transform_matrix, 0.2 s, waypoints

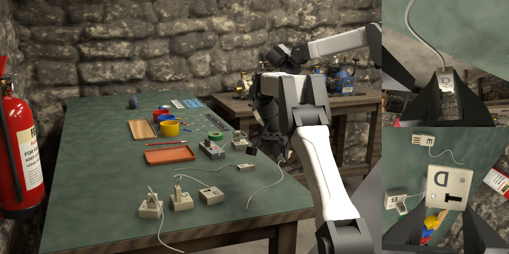R 513 -228 1003, 54 46 -70, 22 73 65, 54. L 375 -113 914, -17 -52 -84, 98 -5 -17, 24. Camera -67 871 1357, 59 -74 -31, -79 -62 -3
right matrix: -0.811 0.215 0.544 0.513 0.504 0.729 0.464 -0.228 -0.296 0.650 -0.700 1.003; gripper: 0.054
left matrix: -0.047 0.984 -0.170 0.375 0.855 -0.048 -0.517 -0.113 -0.517 -0.170 -0.839 0.914; gripper: 0.024

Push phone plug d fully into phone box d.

right matrix: -0.793 0.182 0.581 0.515 0.517 0.705 0.485 -0.230 -0.322 0.685 -0.653 1.010; gripper: 0.050
left matrix: -0.216 0.966 -0.143 0.377 0.761 0.074 -0.645 -0.125 -0.612 -0.248 -0.751 0.936; gripper: 0.014
